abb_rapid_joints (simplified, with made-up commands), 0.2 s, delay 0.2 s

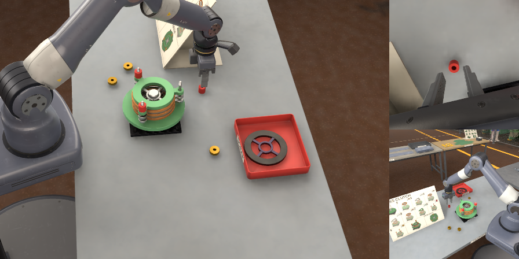R joints -7 58 70 0 51 24, 598 62 860, 1 0 -100, -30 -95 0, 35. Torso joints 541. Base. Camera -95 -1137 2277, 31 56 -77, 90 -44 5
MoveAbsJ [-6.7,57.9,70.3,-0.4,51.3,24.4], v10, fine, tool0;
g_MoveTo 34.7;
Set_torso [541.2];
Set_base [0.0,0.0,0.0];

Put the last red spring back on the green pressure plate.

MoveAbsJ [-6.7,62.1,69.6,-0.4,47.7,24.5], v100, fine, tool0;
Set_base [-0.2,0.1,0.0];
